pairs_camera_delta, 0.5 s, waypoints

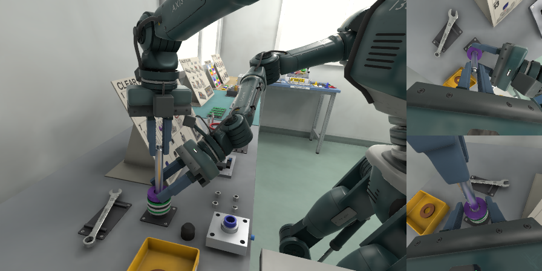R -92 112 500, -80 58 -14, -41 -37 83, 47. L -88 25 465, -8 93 36, 93 -6 36, 15. Base. Camera 1143, 7 -93 -37

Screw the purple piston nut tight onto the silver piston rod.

R: position x=-1 y=+1 z=+0 rotation rx=+0.1 ry=-0.1 rz=+0.1 grip=-10 | L: position x=-1 y=+0 z=+0 rotation rx=+0.0 ry=-0.1 rz=+0.3 grip=+15 | base forward=-1 left=+0 turn_left=+0.0
